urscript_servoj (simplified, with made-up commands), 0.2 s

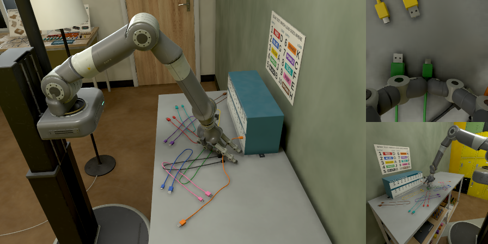R joints 7 55 9 100 13 20 8, 646 55 8, 16 21 -97, 83 -55 2, 0, tips 0 -11 159, 30 123 159, 0 9 162, -30 125 157. Torso joints 889. Base. Camera 510 -1015 893, 0 83 -55, 100 -4 -5
servoj([0.1265, 0.9653, 0.1516, 1.7440, 0.2285, 0.3498, 0.1476])
rq_move(255)
set_thumb([0.000, -0.011, 0.159])
set_index([0.030, 0.123, 0.159])
set_middle([0.000, 0.009, 0.162])
set_ring([-0.030, 0.125, 0.157])
set_torso([0.889])
set_base([0.000, 0.000, 0.0000])

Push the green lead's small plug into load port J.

servoj([0.1230, 0.9402, 0.1476, 1.7530, 0.2245, 0.3680, 0.1495])
set_thumb([0.000, 0.003, 0.149])
set_index([0.030, 0.118, 0.163])
set_middle([0.000, -0.014, 0.145])
set_ring([-0.030, 0.118, 0.163])
set_base([0.000, 0.000, -0.0002])
